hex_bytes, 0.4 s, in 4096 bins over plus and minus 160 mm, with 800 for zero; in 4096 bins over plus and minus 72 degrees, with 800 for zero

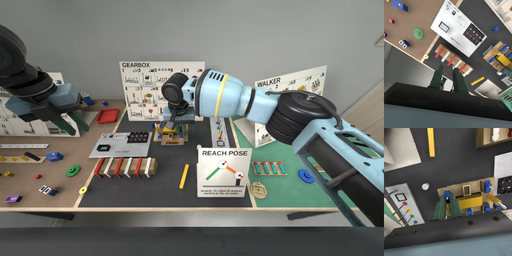R -46 420 342, 0 100 0, -100 0 -1, 11. L -328 281 240, 0 100 1, 91 -1 41, 24. Base. Head 0 49. Camera 1306, 0 76 66, 100 0 0

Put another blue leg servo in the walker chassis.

7FE80A8B2800800800FF9800800800800800800C7B800800800800800
